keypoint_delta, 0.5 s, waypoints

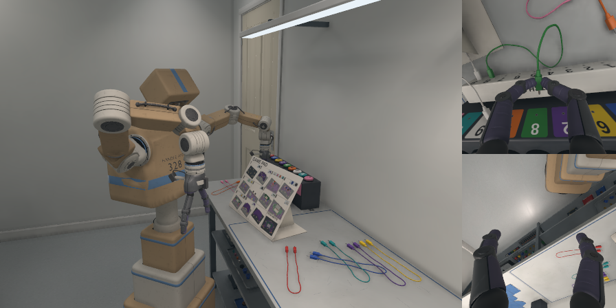R -107 429 874, 0 100 0, 39 0 92, 126, tips 0 -74 146, 0 74 147. L 191 585 1771, -3 100 -8, -17 8 98, 4, tips 0 10 144, 0 -10 145. Base. Camera 699, 0 25 97, 100 0 0

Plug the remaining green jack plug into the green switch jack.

R501500500i500500500 L549508481504499515508502525t500470481i500543468 B500500500
